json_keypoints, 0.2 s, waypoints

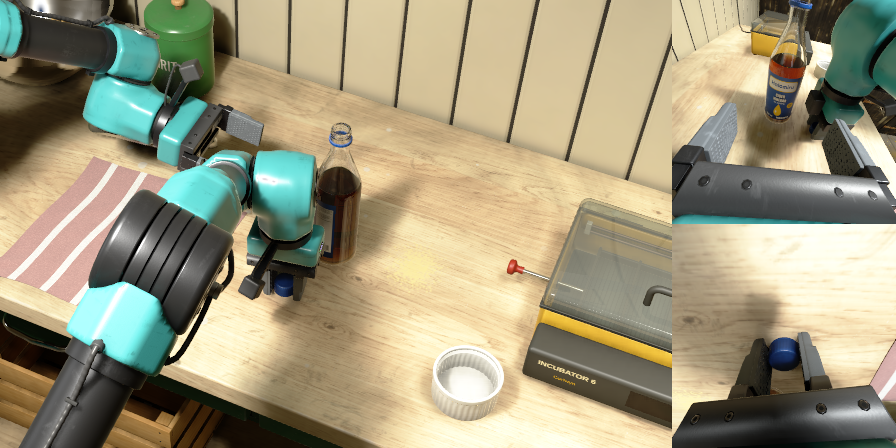R 701 1 14, 0 0 -100, -50 87 0, 31. L 747 143 131, 39 -91 -17, -92 -39 0, 94. Camera -27 -718 1190, 53 46 -72, 69 -72 5
{"right": {"points": [700.4, 1.6, 134.3, 713.8, -20.8, 14.4, 688.1, 23.6, 14.2]}, "left": {"points": [700.0, 251.3, 150.8, 694.4, 120.1, 130.5, 799.2, 165.1, 131.0]}}

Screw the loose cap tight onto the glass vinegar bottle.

{"right": {"points": [700.8, 1.4, 134.3, 706.3, -7.4, 14.3, 696.3, 9.9, 14.2]}}
